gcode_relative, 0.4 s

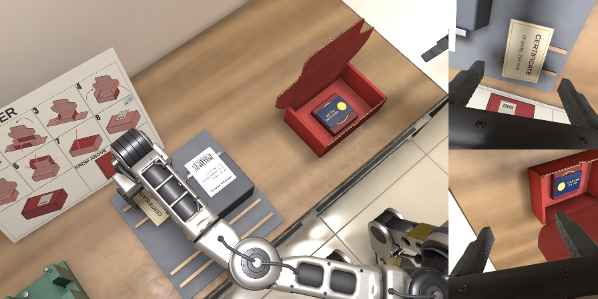R 402 -224 201, 23 35 -91, -14 93 33, 79. L 539 487 119, 0 -1 -100, -12 99 -1, 94. Camera 201 541 1059, 31 -23 -92, -59 -81 1

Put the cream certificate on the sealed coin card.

T2 G91 G1 X0.2 Y0.4 Z-46.1
